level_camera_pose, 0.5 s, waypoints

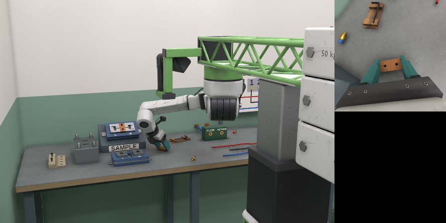R -29 609 1852, 39 78 49, 78 0 -62, 56. Base. Camera 1455, 0 22 98, 100 1 0
R493652713539578549578500438056 B500500500

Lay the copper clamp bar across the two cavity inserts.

R491638711532578553585500448040
